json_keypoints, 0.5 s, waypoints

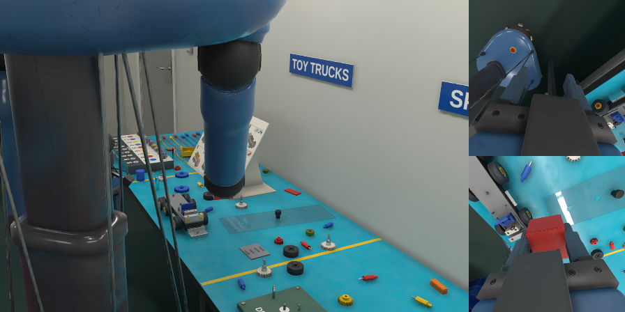R 568 -66 142, 1 -1 -100, 39 -92 1, 57. L 359 216 79, 0 0 -100, 93 -36 1, 65. Base. Camera -743 -432 668, 92 23 -31, 25 -97 1
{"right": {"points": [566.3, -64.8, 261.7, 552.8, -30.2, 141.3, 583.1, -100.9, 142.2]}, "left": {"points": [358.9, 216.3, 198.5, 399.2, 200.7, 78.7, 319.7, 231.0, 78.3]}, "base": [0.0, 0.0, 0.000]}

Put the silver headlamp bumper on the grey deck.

{"right": {"points": [511.4, 65.0, 243.3, 490.7, 91.5, 123.4, 532.3, 39.0, 123.3]}, "left": {"points": [360.1, 215.2, 198.1, 399.7, 200.4, 78.0, 320.1, 230.6, 78.2]}, "base": [0.0, 0.2, 0.000]}
